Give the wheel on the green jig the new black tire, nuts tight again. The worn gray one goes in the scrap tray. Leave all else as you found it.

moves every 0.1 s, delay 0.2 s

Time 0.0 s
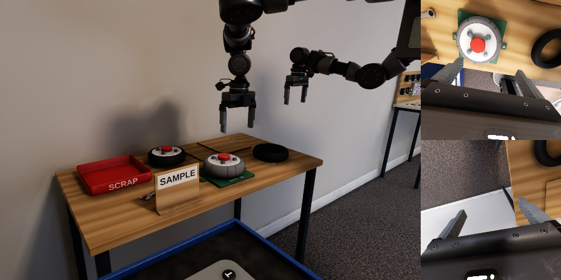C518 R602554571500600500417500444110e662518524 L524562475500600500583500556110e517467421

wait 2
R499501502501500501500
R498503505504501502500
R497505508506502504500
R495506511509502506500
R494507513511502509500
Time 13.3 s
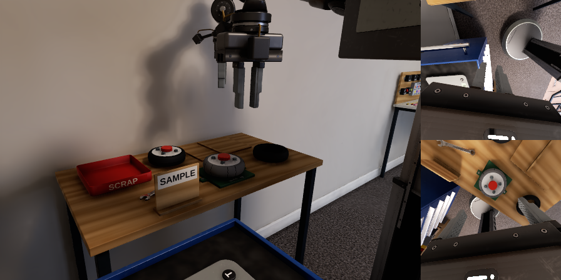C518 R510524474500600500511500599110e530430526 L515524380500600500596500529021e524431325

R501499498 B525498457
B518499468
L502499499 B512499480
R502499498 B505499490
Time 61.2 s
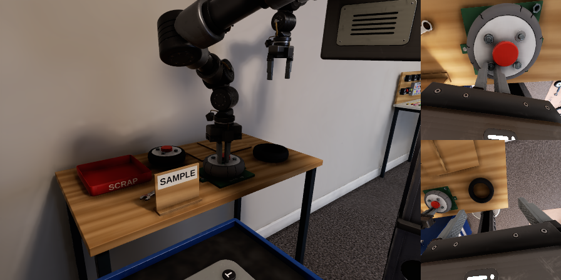C518 R572523536500600500576500564110e622430560 L512587463500600500593500537021e482491417

L499500500500561500500e499483509
L500500500500562499500
L499499500500554500489
L500500499500516500500e500495503
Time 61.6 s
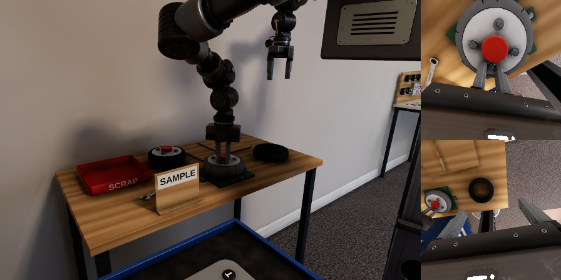C518 R572523536500600500576500564110e622430560 L512588463500600500595500469019e482487420

L500500499500473500500
L501500499500445500500
L501500499500438500496e500516490
L501500500500438500500
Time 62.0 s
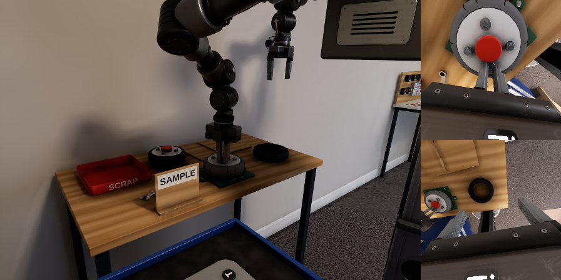C518 R572524536500600500576500564110e622430560 L512588463500600500588500453012e482485421

L501500500500442500500
L501500500500462500500
L500500500500483500500
hold
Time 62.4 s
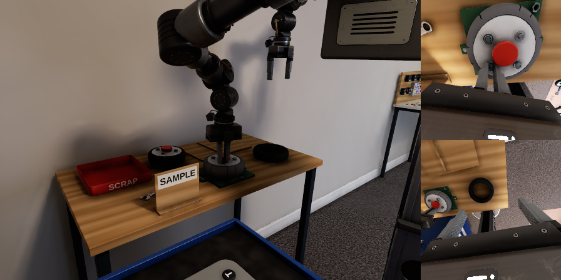C518 R572523536500600500576500564110e622430560 L512588463500600500595500531012e482491417

hold
L500500500500500500500
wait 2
L500500499500523500510e499492504
L499500499500546500506
L499500499500560500500
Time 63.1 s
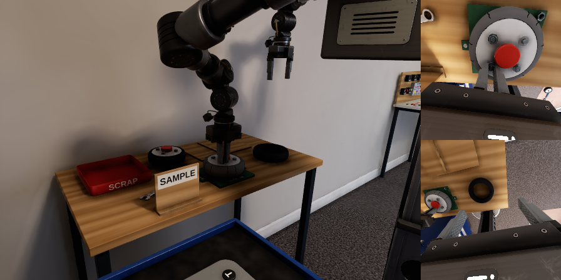C518 R572523536500600500576500564110e622430560 L512588463500600500589500545012e482492417

L499500501500562500500e499483510
L499500501500561500500
L499499501500554500491
L500499499500516500500
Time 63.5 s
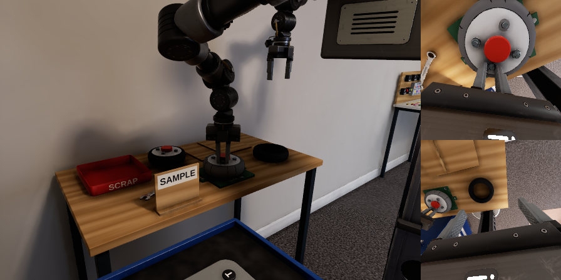C518 R572524536500600500576500564110e622430560 L512588462500600500598500479018e482487420

L501499499500474500500e499506495
L501499499500446500500
L501499500500439500500
L501500500500438500500e501515491
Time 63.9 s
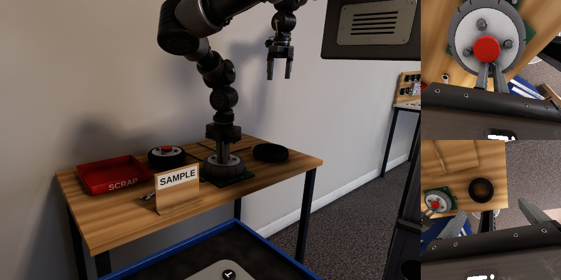C518 R572524536500600500576500564110e622430560 L512588463500600500584500446013e482485421

L501500500500446500510
L501500500500483500506
L500500500500526500500
L499499500501555500500e498484508
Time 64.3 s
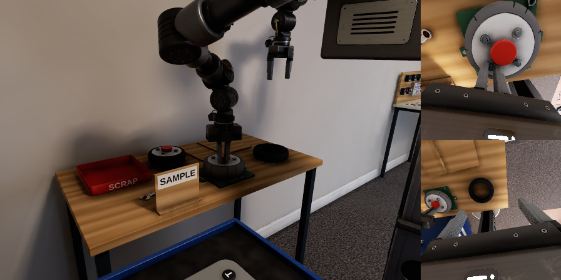C518 R572523536500600500576500564110e622429560 L512588463500600500598500522013e482491418

L498499500500562500500
L499499500500563500500
L499500500500554500491
L500500500500515500500e499495502
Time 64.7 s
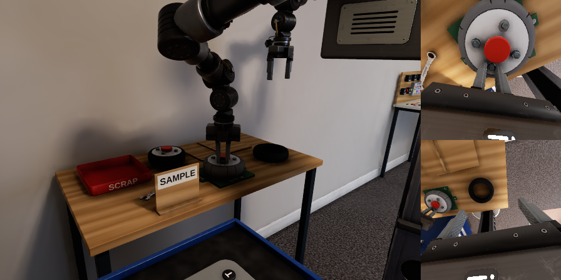C518 R572523536500600500576500564110e622429560 L512588463500600500599500489019e482487420

L500500499500473500500
L501500499500445500500
L501500499500439500500e500515490
L501500500500438500500
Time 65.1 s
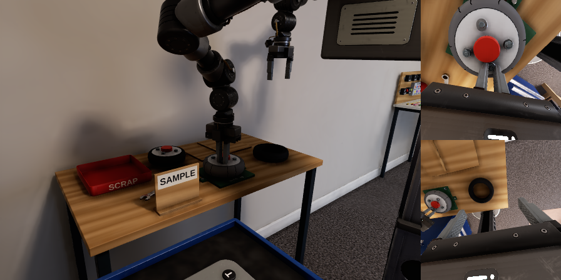C518 R572524536500600500576500564110e622430560 L512588463500600500584500446013e482485421

L501500500500446500510
L501500500500484500506
L500500500500527500500e499492505
L499500500500555500500
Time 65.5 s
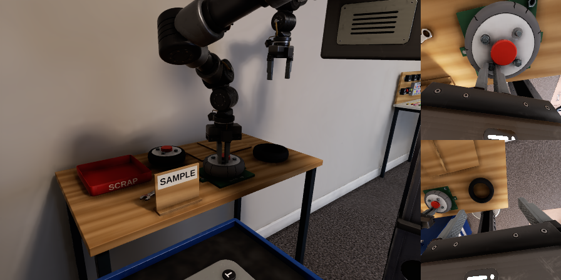C518 R572523536500600500576500564110e622430560 L512587463500600500595500530013e482491417

L498500500500561500500
L499500500500562500500e500483510
L499500500500554500491
L500499500500517500500
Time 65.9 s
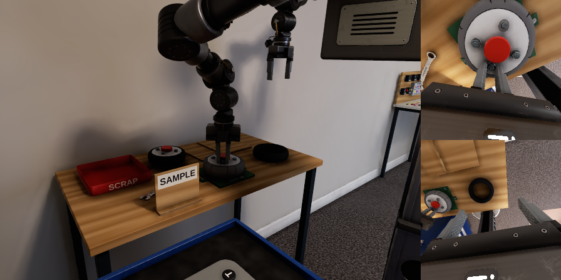C518 R572523536500600500576500564110e622430560 L512588463500600500598500479019e482487420

L501499499500473500500
L501499499500445500500e499514490
L501499499500439500500
L501500500500438500500
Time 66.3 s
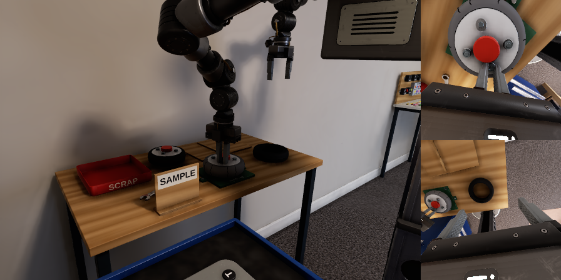C518 R572523536500600500576500564110e622430560 L512588463500600500584500445013e482485421

L501500500500445500510e501513493
L500500500500483500506
L500500500500527500500
L499500500500555500500
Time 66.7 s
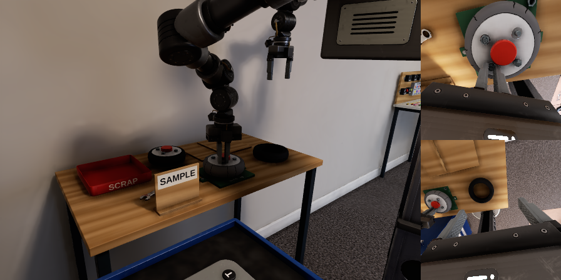C518 R572523536500600500576500564110e622430560 L512588463500600500595500530013e482491417

L499499500500561500500e499483509
L499499500500562500500
L499499500501555500491
L500500500500515500500e500495503
